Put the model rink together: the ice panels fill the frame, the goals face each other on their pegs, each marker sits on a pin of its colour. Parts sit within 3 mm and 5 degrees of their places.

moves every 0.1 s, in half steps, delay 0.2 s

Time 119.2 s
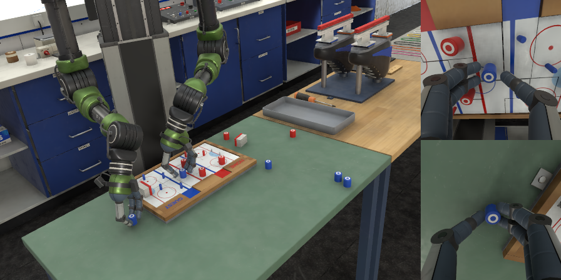C527 R430666468502600507530493595013t500484646i512516647m488514647e386593551 L462660516504600505416506446029t500523645i512477647m488477647e496590606

R499498502t500515493i500490496m500491495 L546468496500488500500
R499492504498502499500 L583474489500476500500
R499484508498504499500t500513495i500490496m500490496 L615482484500468500500
R499472519500508500500t500512495i500489496m500489496 L643490479501460498500
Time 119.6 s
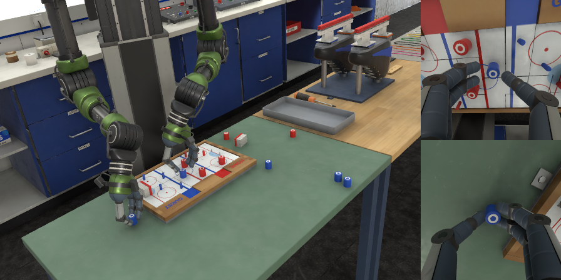C527 R430666468502600507530493595011t500485645i512515647m488513647e386593551 L464656516504600505417506445030t500524645i512476647m488476647e495590608

R499464530500512500500 L656494478499458497500
R499458547500518500500 L665498477499458497500
R499454564499522502500 L667500478499458497500
R500450579500528500500 L667500476499462497500
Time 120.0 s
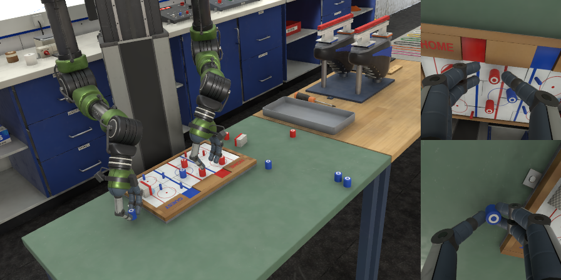C527 R430663469503600506533493594010t500486645i512515647m488513647e385593553 L484653513502600505429505430030t500524645i512476647m488476647e487590608

R500448590500532500500 L667502476501466496500
R500454596502534501500 L667504476501470496500
R502462601502532501500 L668504474500474496500
R503478606502532501500 L668504474499478497500
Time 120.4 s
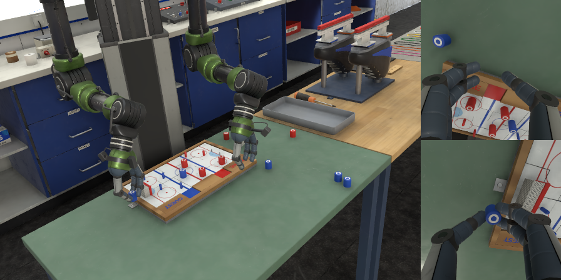C527 R430654482503600505548494587010t500486645i512515647m488513647e379593560 L517653508501600505450505414030t500524645i512476647m488476647e484592597

R502492608500530500500 L668506474499482497500
R500508603502526501500 L667508476501484498500
R500518592502522501500 L663512476501488496500
R500526575502516501500 L649518479500492496500
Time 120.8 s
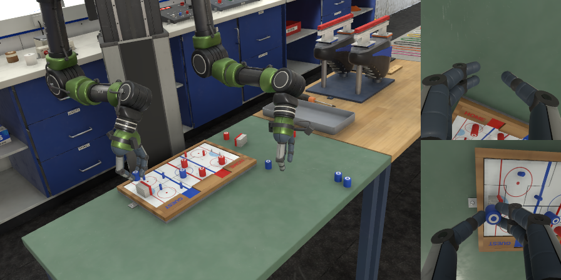C527 R430649500504600504564494576010t500486645i512515647m488513647e371591564 L546654504501600505463505407030t500524645i512476647m488476647e494593581

R499528559502512501500 L629522480499494497500
R500524540503508499500 L595522487
R498518529 L566516491
R498510516 L534510496
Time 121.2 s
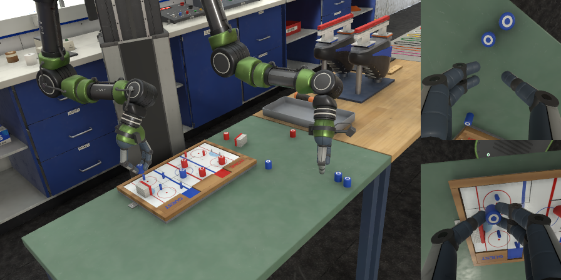C527 R431653514504600504572495569010t500486645i512515647m488513647e365590564 L573657500501600506469506405030t500524645i512476647m488476647e512589568

hold
R499500502500500500500
hold
hold
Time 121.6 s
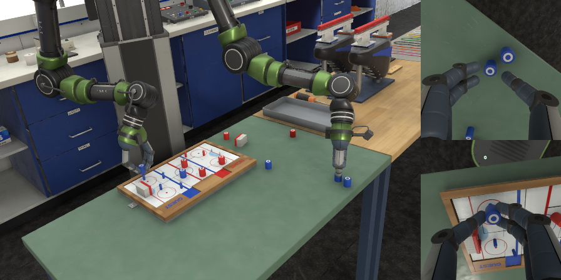C527 R431655518504600504574494567010t500486645i512515647m488513647e363590563 L582660498501600506470506405030t500524645i512476647m488476647e519586564

R497500501
hold
hold
L497496501
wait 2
